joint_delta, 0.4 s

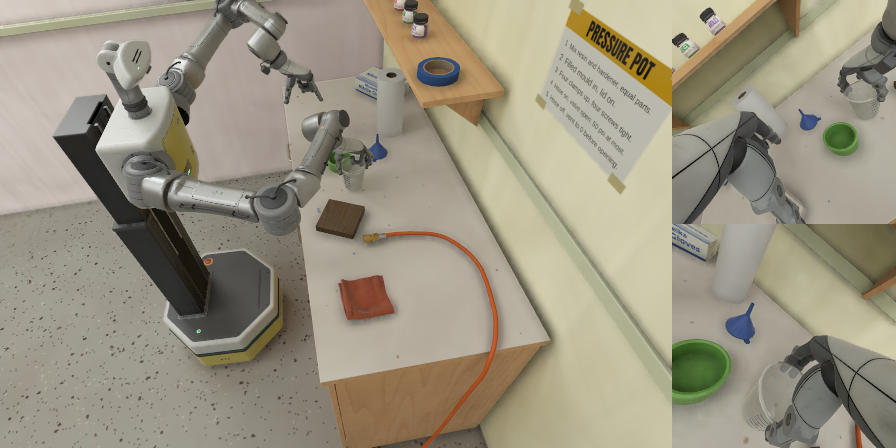R joints 80 44 -64 93 -120 74 -125, 671 -37 90, 0 0 -100, 98 21 0, 74, tips 11 6 134, 26 96 135, 7 97 135, -11 44 63. L joints 99 78 -72 121 -99 78 -113, 531 202 222, 0 0 -100, -100 0 0, 74, tips 9 10 133, 16 -112 134, 7 -47 80, -11 -43 71. Torso joints 684. Camera 572 -1055 984, 1 65 -76, 99 -10 -7

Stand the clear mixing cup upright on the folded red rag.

R509580526520565509450485t500510500i499496500m500495500r500502497 L500500500500500500500499t500499500i500501500m500500499r500500500
